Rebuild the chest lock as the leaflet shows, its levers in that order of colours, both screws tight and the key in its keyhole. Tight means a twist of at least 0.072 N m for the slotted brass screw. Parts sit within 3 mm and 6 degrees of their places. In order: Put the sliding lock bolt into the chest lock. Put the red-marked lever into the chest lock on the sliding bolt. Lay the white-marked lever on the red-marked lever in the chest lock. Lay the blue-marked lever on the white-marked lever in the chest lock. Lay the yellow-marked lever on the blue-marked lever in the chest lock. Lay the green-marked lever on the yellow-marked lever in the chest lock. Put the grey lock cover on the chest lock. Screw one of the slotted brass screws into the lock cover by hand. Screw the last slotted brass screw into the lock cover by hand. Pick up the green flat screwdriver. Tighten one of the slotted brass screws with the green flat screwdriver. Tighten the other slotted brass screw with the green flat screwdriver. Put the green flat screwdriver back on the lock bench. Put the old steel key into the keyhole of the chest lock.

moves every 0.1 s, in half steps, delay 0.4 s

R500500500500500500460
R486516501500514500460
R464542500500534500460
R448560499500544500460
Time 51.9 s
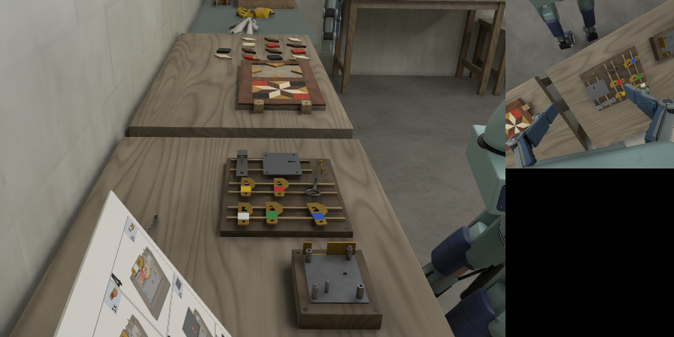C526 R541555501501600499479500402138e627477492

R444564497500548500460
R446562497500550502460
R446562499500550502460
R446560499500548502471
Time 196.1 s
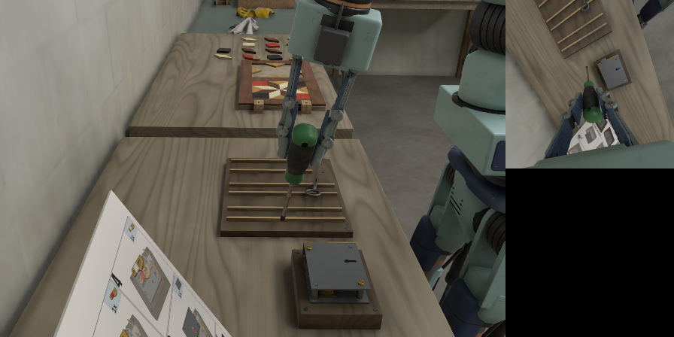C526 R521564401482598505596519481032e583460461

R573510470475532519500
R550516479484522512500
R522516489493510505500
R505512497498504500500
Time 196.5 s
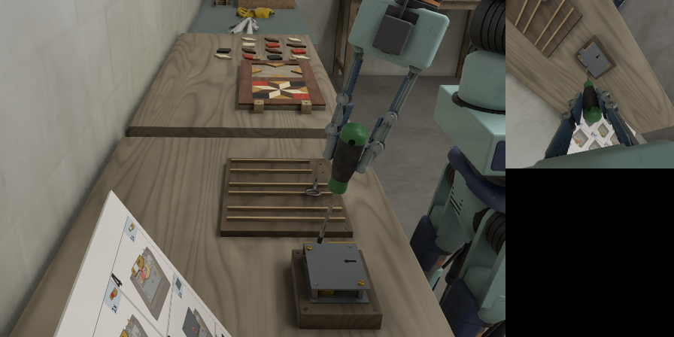C526 R536563394470595490586522454032e598454466

hold
hold
R500498500
hold
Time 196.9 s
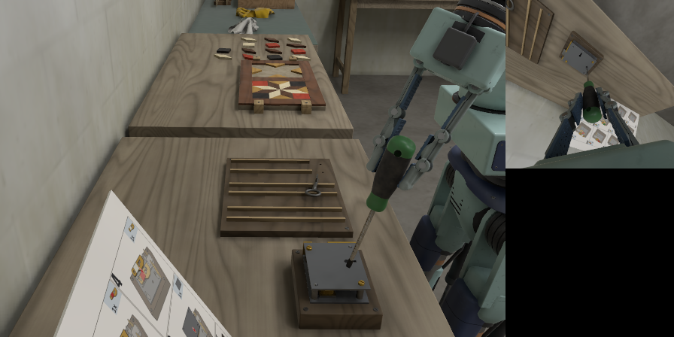C526 R547566390458589484575524438032e606452466

hold
R502498500
hold
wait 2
R516508488502506500500
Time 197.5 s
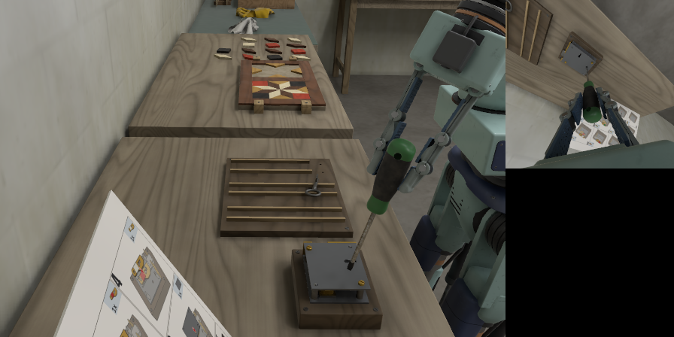C526 R547566390458590484575524438032e605452466

R530514478504510501500
R521514481
R505512493
R498510502
R498508502
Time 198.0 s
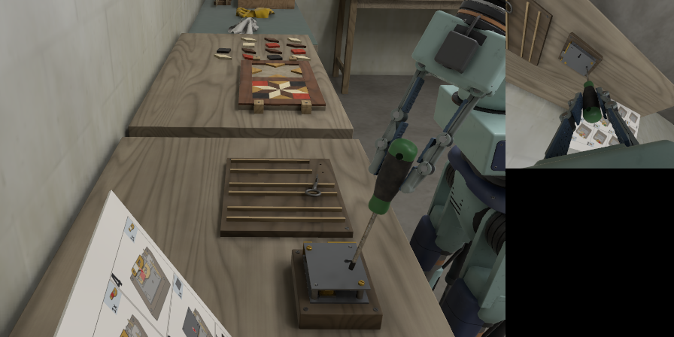C526 R548567389458590485574524437032e605453465

R498506500
hold
hold
hold
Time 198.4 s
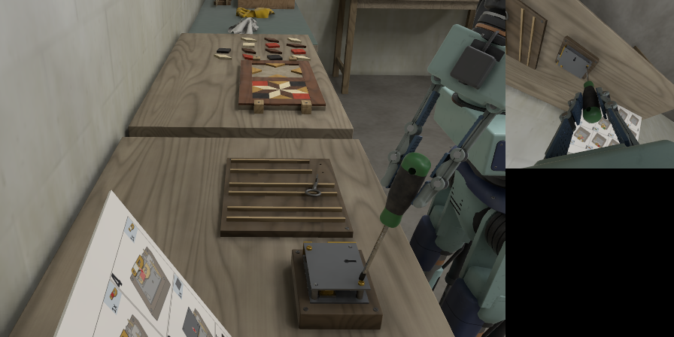C526 R551570386458590487572525435032e603454461

R498502502
R498496502
R498496500
R501498496
hold
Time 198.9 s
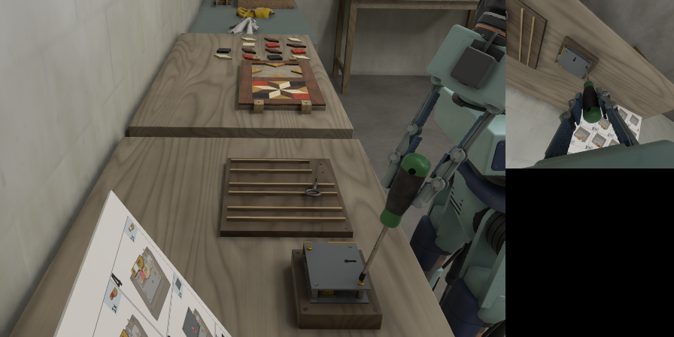C526 R551570386457590488572525435032e603454461

R500502498
R500504500
R500506500500502500500
R497504495500516500500
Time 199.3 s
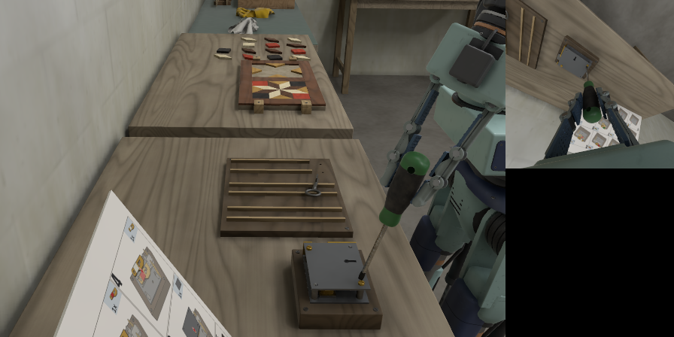C526 R551569386458590487572525435032e603454461

R495502493500528500500
R497500493500520500500
R498500498
hold
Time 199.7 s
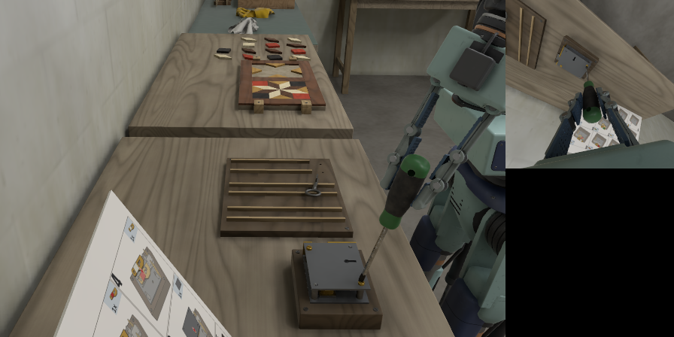C526 R551570386457590488571525435032e603454461

hold
hold
hold
R500502500
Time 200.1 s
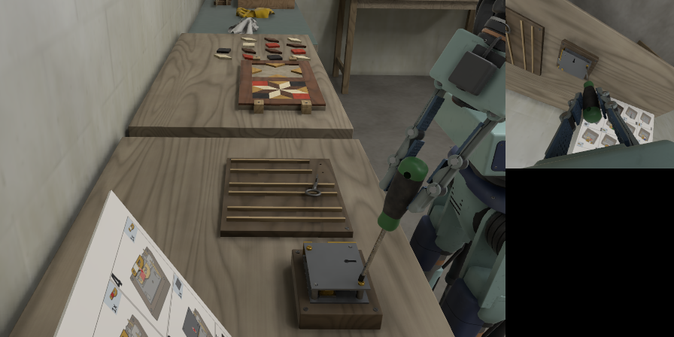C526 R550570385456590494562525426032e601455457

hold
hold
R489500506493506495500
R478498515486514488500
R473498520484516485500
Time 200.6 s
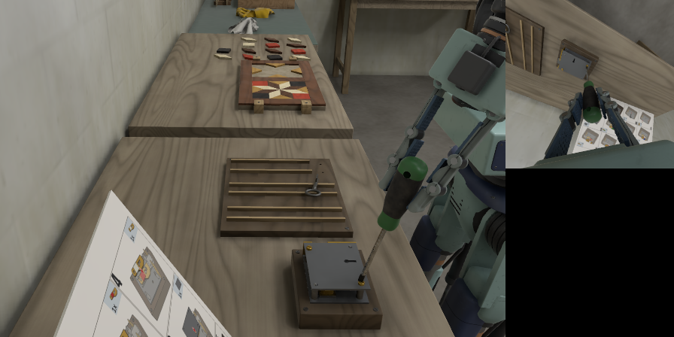C526 R550570385456590494562525426032e601455457

R475500521484516485500
R479502521484516487500
R481504521485514490500
R486504512493508493500
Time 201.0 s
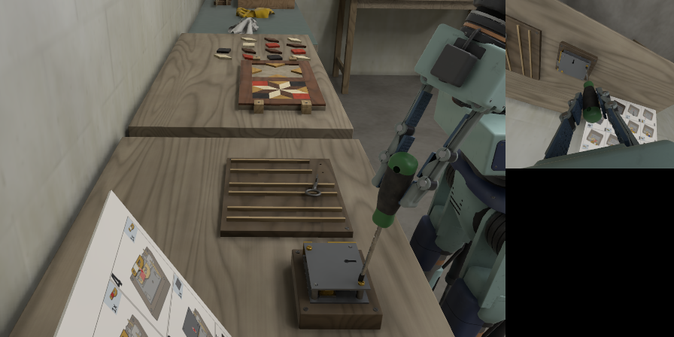C526 R547569387462592490559516421032e601455459

R493504503498504498500
hold
hold
R500504500500526500500
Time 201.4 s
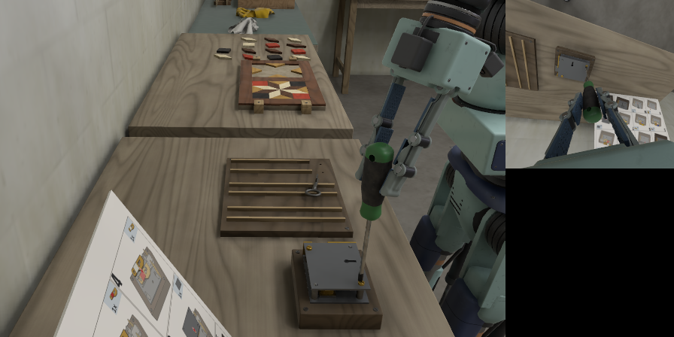C526 R543569391469594483551501414032e601453465

R501504496500554500500
R501504494500564500500
R501504496500564500500
R498504498498566500500
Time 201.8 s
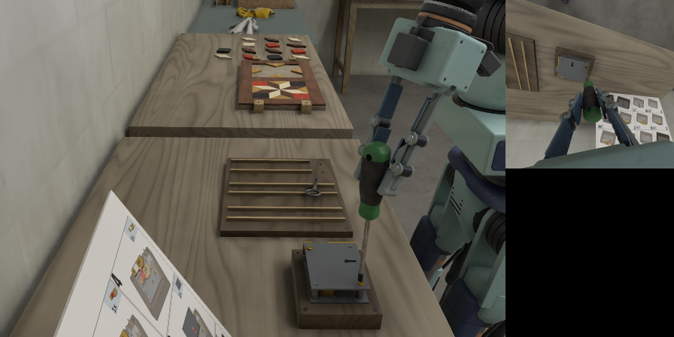C526 R542569391469594484548500412032e601453465

R498504498498566500500
R498504498498566500500
R498504498498562500500
R498504498498540502500
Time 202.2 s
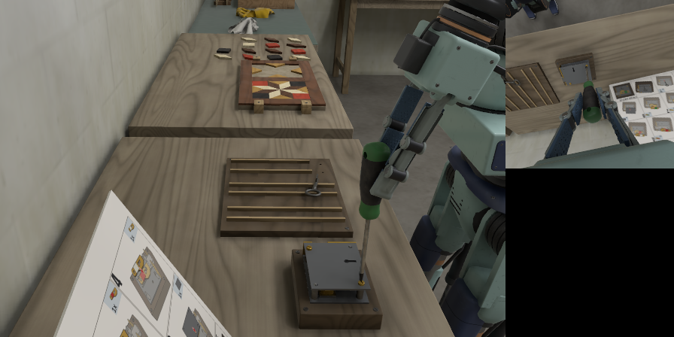C526 R543569391465594501503502400032e599455458

hold
hold
hold
hold
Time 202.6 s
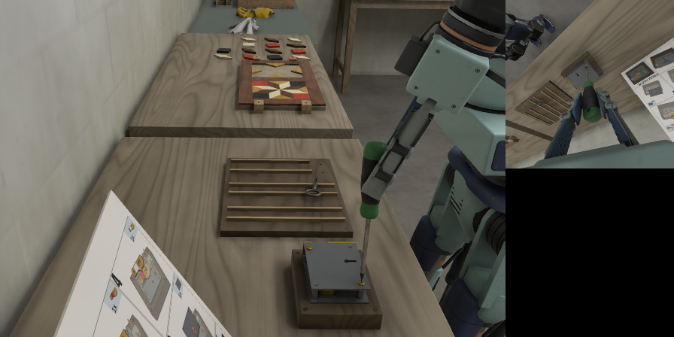C526 R543569390469594515460502408032e596459449

R496506499e483502506
Re470504512
Re468504513
R496506499498504500500e468506513
R498506500e466508513
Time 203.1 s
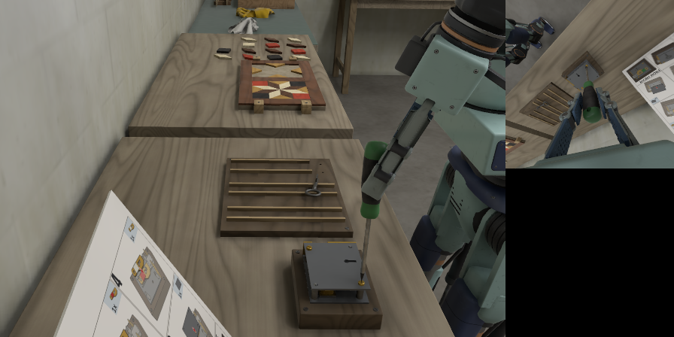C526 R543569390469594516458501409032e596460448

Re465508515
Re463510515
R498504500498500500500e467510515
R496502499498494500500
